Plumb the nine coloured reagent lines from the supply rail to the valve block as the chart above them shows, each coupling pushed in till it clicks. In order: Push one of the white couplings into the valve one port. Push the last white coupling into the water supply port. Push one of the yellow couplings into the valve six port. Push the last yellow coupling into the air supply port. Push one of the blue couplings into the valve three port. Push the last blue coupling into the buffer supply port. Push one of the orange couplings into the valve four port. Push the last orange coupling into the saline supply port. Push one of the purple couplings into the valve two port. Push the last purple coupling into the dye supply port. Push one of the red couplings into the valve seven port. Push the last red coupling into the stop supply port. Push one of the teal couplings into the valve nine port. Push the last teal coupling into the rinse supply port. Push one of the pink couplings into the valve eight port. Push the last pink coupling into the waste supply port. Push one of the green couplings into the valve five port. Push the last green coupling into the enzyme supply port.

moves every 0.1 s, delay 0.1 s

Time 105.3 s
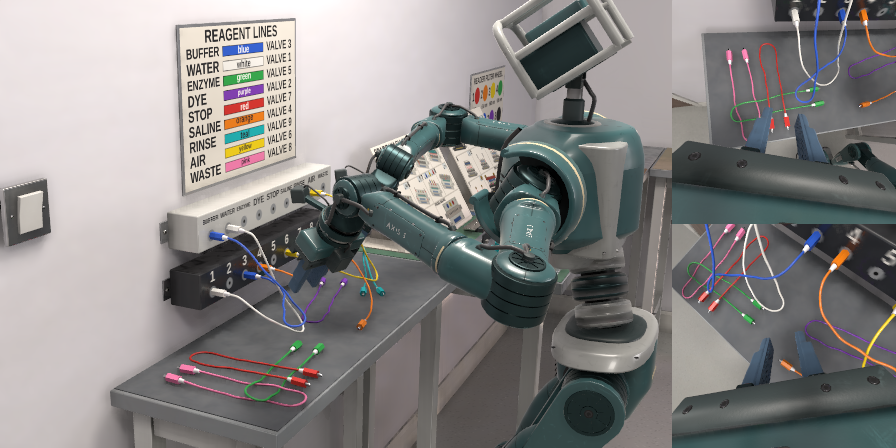C516 R503632658452583473451500587030e564578740 L487623594460582541572500569031e562597520

R514518499500474500500
R515518500501473500500
R514519500501474500500e504513505
R512521500500477500500
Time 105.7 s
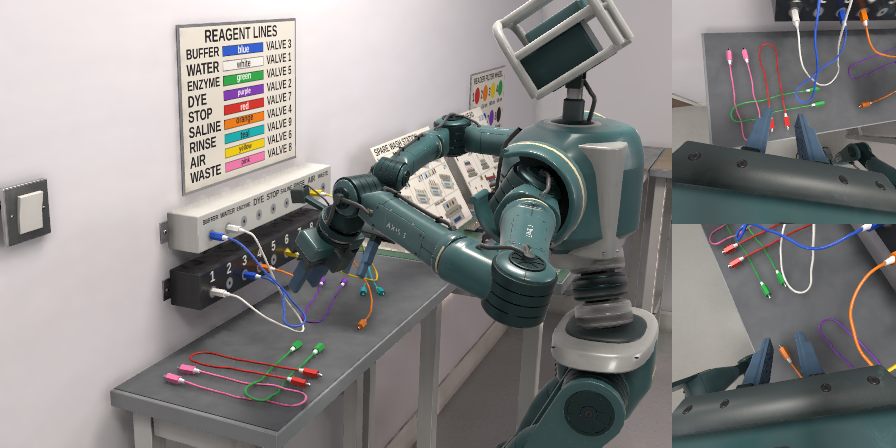C516 R510640658467584457420500560030e568585746 L487623594460582541572500569031e562597520

R510522500500481499500
R507521500500486500500
R504518499501492500500
R502514500501497500500
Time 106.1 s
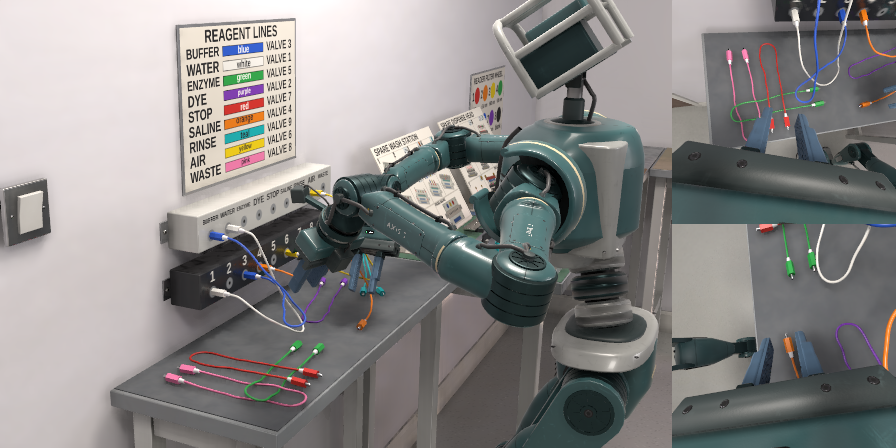C516 R514650658481584449406500535030e569592746 L487623594460582541572500569031e562597520

R501508500500499500500
hold
R500501500
hold
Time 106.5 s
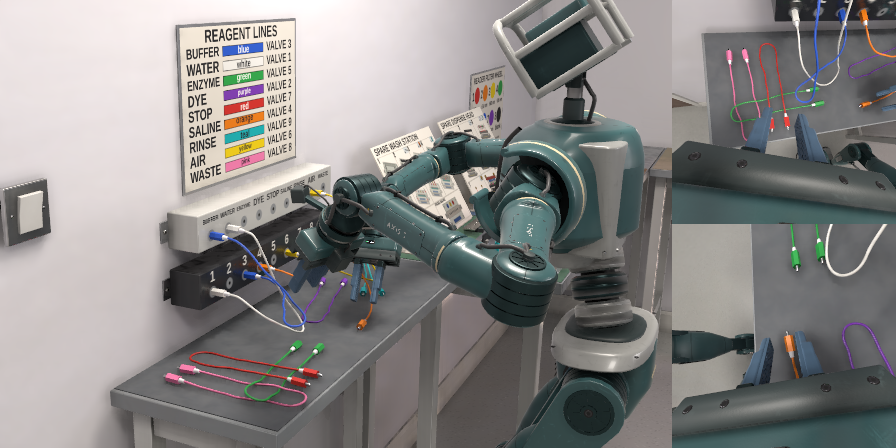C516 R515654658483584449405500532030e569595746 L487623594460582541572500569031e562597520

R500500500
R500502500
R499507501
R498514501
R498520501
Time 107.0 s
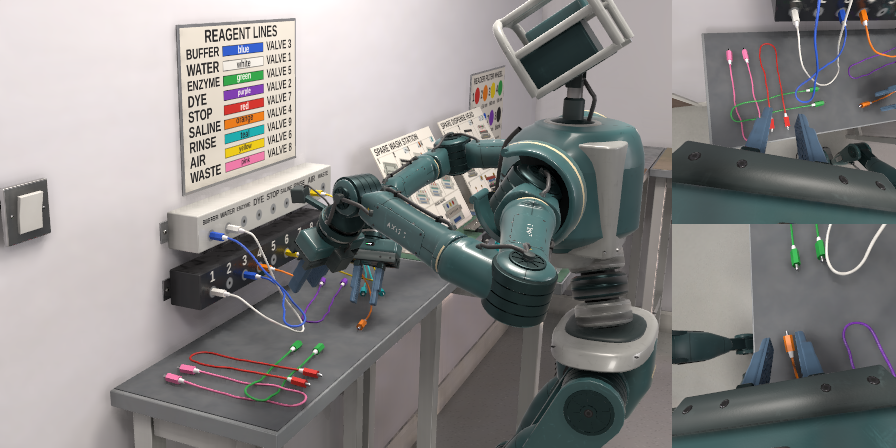C516 R515655658483584449405500532030e569596746 L487623594460582541572500569031e562597520

R499521501
R500518501500500501500e500506499
R500514501
R500509501
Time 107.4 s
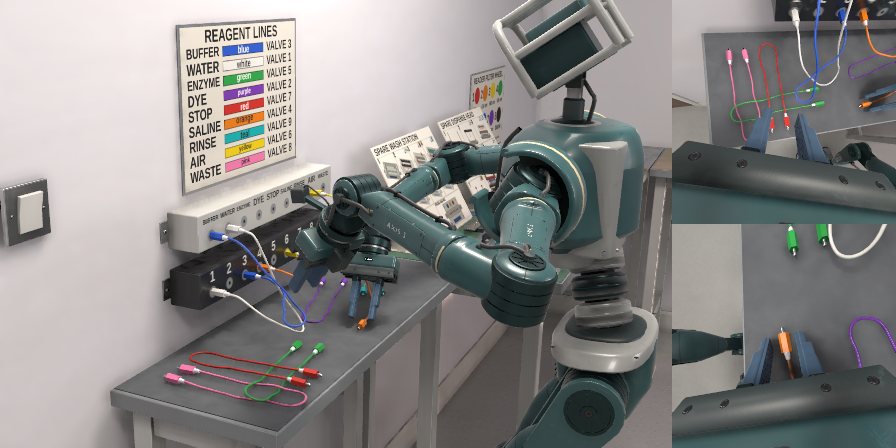C516 R514664659483584448405500532030e569600745 L487623594460582541572500569031e561597520

R500505500
hold
hold
R500500500500500500470
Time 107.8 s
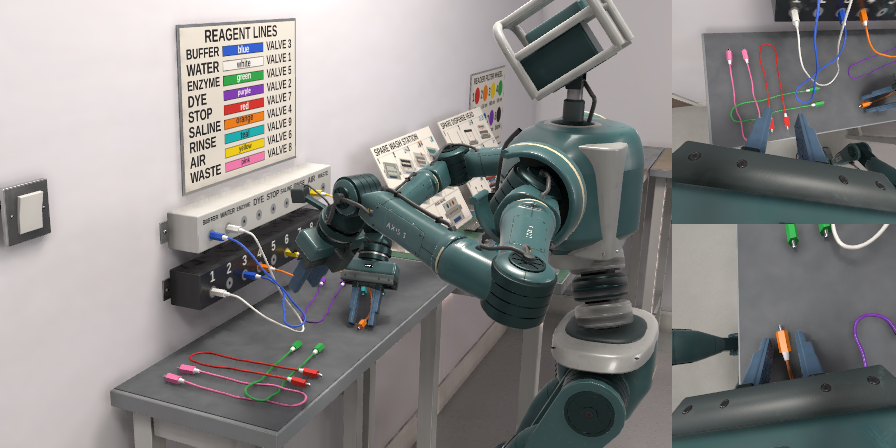C516 R514666659482584448405500532030e569601744 L487623594460582541572500569031e561598520

hold
hold
hold
hold
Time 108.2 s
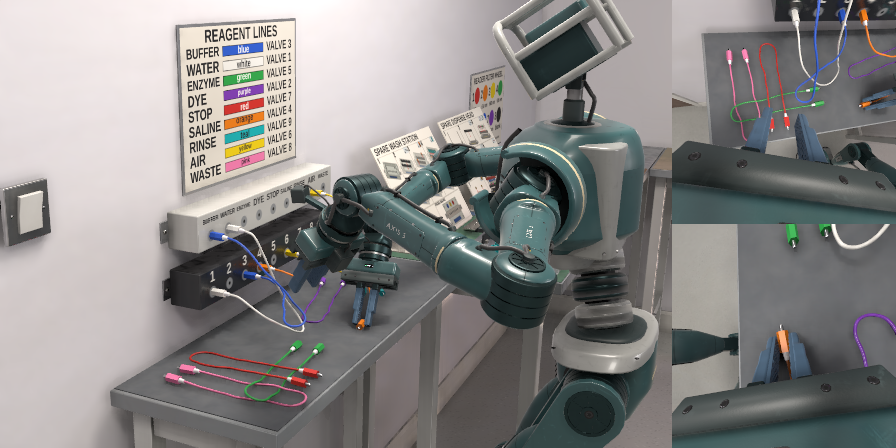C516 R514666659482584448405500532014e569601745 L487623594460582541572500569031e561598520

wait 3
R499496500
R499491500500501500500
R500482500500503500500
R499473501500505500500
